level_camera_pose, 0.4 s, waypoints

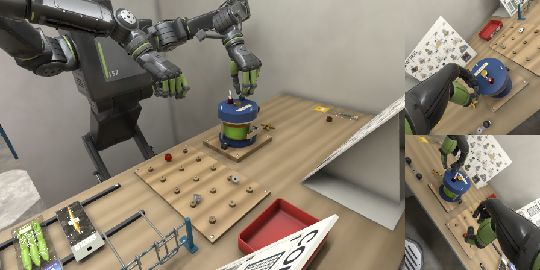R -104 234 624, 0 100 1, 92 0 -40, 13, tips 18 27 106, 18 67 108, 6 43 74, -10 40 66, -22 39 60. L 108 251 704, 0 100 0, -50 0 87, 17, tips 15 -31 124, 24 -63 125, 6 -62 125, -10 -42 57, -22 -41 51. Base. Camera 408, -3 49 87, 100 7 0
R474559406500600501592500460013t500500500i500500500m500500500r500500500l500500500 L527563426500600500450500587017t500500500i500500500m500500500r500500500l500500500 B500500500

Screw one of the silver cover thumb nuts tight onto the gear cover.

R474559406500600501592500460014t500499500i500501500l500500499 L527562425500600500402500521019t500501500i499499500m500498500r500501507l500501506
